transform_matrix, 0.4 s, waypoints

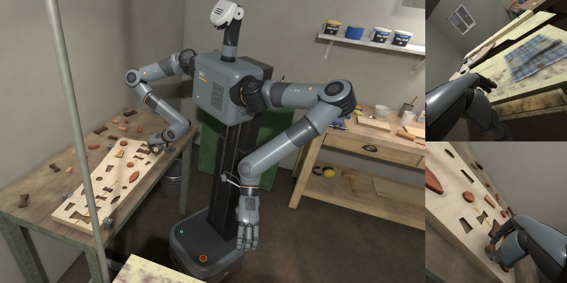R 275 -216 895, -19 -25 -95, 56 -82 11, 3, tips 17 32 123, 25 58 125, 6 45 63, -14 43 57. L 322 456 985, 1 0 -100, -60 -80 0, 96, tips 17 13 122, 29 -106 123, 6 -107 125, -18 -107 121. Base. Camera 832 808 1725, -57 -62 -54, -77 63 11
right matrix: 0.810 0.556 -0.187 0.275 0.509 -0.824 -0.249 -0.216 -0.293 0.107 -0.950 0.895; gripper: 0.003; thumb: 0.017 0.032 0.123; index: 0.025 0.058 0.125; middle: 0.006 0.045 0.063; ring: -0.014 0.043 0.057
left matrix: 0.803 -0.596 0.006 0.322 -0.596 -0.803 0.000 0.456 0.004 -0.004 -1.000 0.985; gripper: 0.096; thumb: 0.017 0.013 0.122; index: 0.029 -0.106 0.123; middle: 0.006 -0.107 0.125; ring: -0.018 -0.107 0.121
base: 0.000 0.000 0.000

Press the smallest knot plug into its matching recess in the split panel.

right matrix: 0.802 0.559 -0.211 0.273 0.510 -0.825 -0.243 -0.217 -0.310 0.087 -0.947 0.893; gripper: 0.000; thumb: 0.020 0.042 0.121; index: 0.024 0.049 0.122; middle: 0.006 0.044 0.064; ring: -0.013 0.042 0.057
left matrix: 0.799 -0.601 0.003 0.322 -0.601 -0.799 0.002 0.456 0.002 -0.003 -1.000 0.984
